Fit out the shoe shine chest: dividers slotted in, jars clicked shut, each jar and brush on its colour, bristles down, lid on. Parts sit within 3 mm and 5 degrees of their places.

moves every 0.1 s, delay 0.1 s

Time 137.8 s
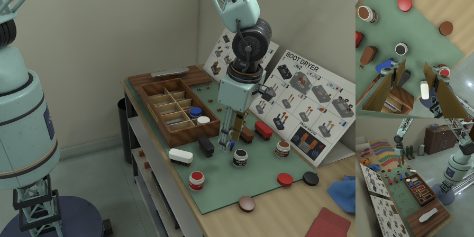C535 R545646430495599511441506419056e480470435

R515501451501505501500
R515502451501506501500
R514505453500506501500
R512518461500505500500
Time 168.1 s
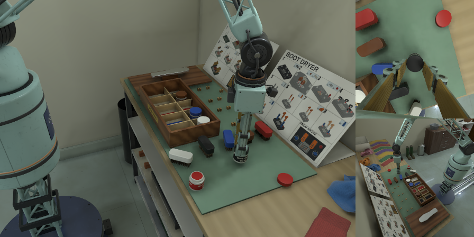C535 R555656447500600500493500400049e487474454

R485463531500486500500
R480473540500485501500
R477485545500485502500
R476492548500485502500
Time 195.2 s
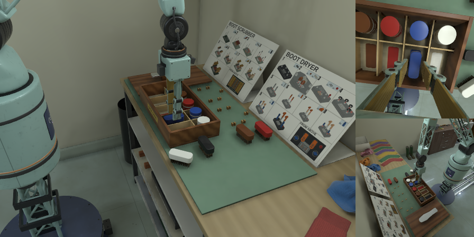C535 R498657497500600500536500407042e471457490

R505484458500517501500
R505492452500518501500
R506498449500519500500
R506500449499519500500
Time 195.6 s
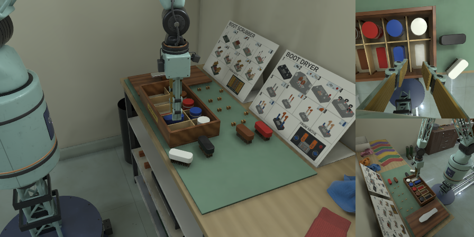C535 R501651479500600501511501401042e469453473

R506500450499519500500
R506501450499518500500
R505503450498518500500
R505507454498517500500
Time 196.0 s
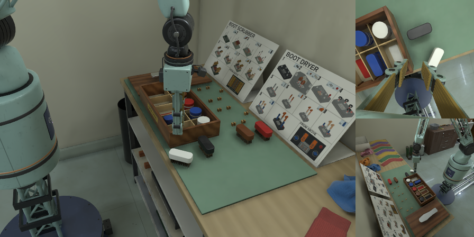C535 R503651457500600502483502401042e470454456

R504511467498514500500
R502512480498509500500
R501508492498505500500
hold
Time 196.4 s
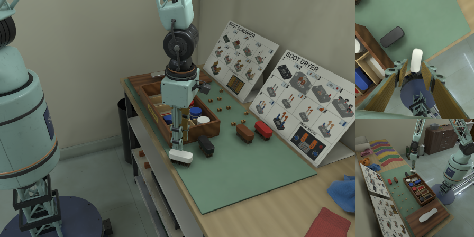C535 R505655445500600501465501406042e472458448

hold
hold
R501511500499499500512
R501521501
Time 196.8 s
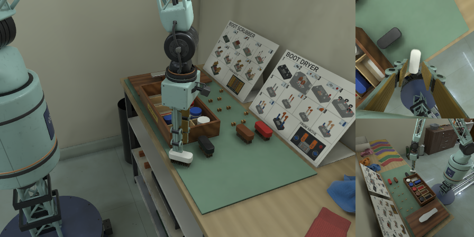C535 R505656444500600500465500406042e474459449

R502524501
R500520500
R499512500
hold
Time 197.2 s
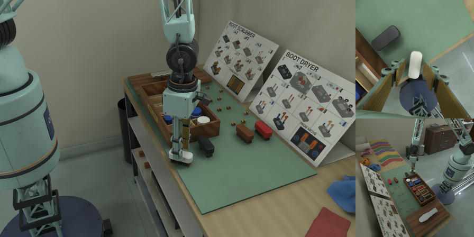C535 R505666445499600500465500406054e480466448

hold
hold
R500500500500500500460
R500500500500501500460
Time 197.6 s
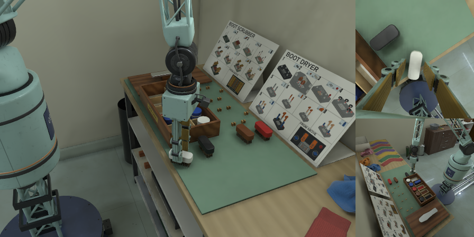C535 R505666445500600500465500406054e480466449

R501500500500500500460
R500500500500500500460
R500500500500500500466
hold
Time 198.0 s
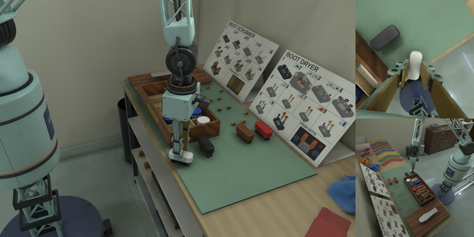C535 R505666445500600500465500406033e480466449

hold
hold
R500491500500499499500
R500480501500496499500
R499469503499491500500
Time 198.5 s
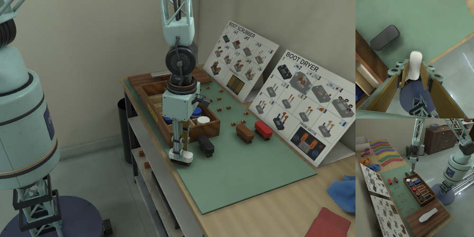C535 R505663445501600500466500406033e477462449

R500464506498486500500
R500464514498483501500
R500469523498482501500
R500480532498482501500
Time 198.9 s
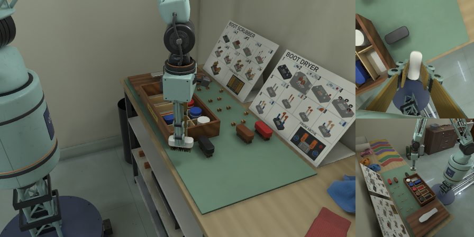C535 R505648449502600498488498401033e466450457

R500490538499482501500
R501497541499482500500
R501499542499482500500
R500500541500483500500
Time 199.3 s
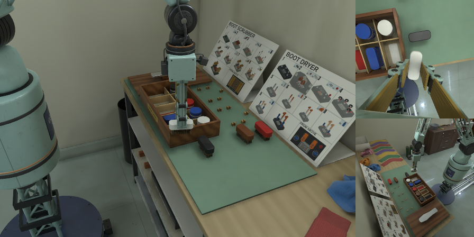C535 R505644465502600494515494401033e464448471

R500501538500484501500
R500501530500487501500
R500500520500492500500
R499500509501496500500
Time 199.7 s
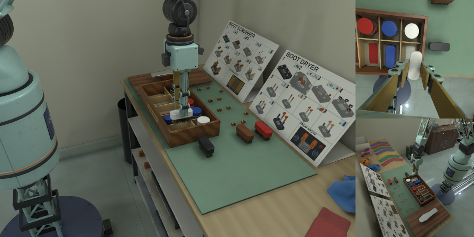C535 R505644480503600492537492407033e463448482

R499500503
hold
hold
R499509500
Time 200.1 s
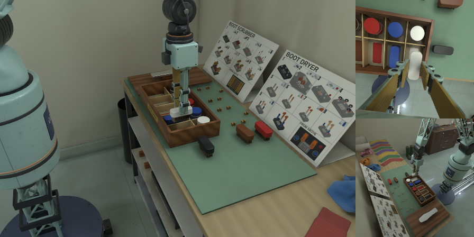C535 R505644482503600493538493408033e463448482

R499519501
R500530501
R500534500
R501531500
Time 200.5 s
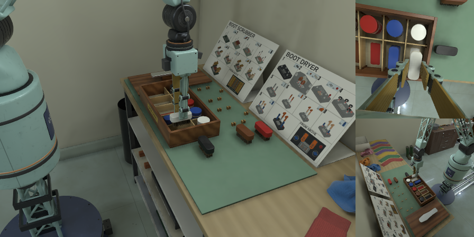C535 R505654482502600493538493408033e473457484

R500522501
R500513501
R500508500
hold
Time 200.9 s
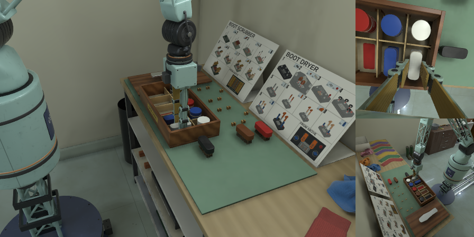C535 R505663482503600493538493408033e478463484

hold
R500500500
hold
R500500500500500500510
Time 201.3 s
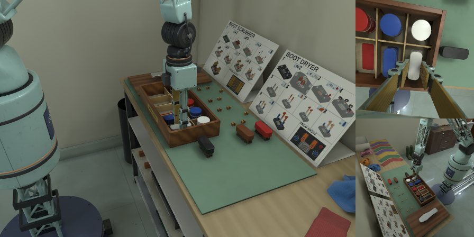C535 R505663482503600493538493408033e478463484

R500500500500500500506
hold
hold
hold
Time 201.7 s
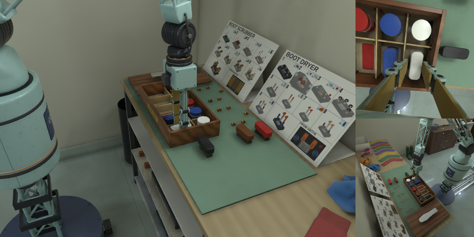C535 R505663482503600493538493408040e478463484

hold
hold
hold
R500488500
R501477500500501500500
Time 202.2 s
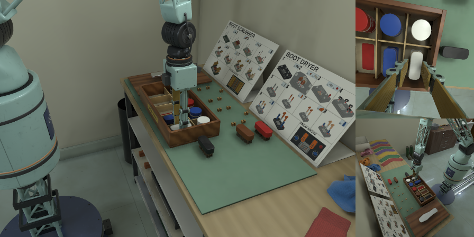C535 R505663482502600493538493408039e477462484

R504470500500506500500
R511472499501511500500
R519480499501515500500
R527488498501518500500
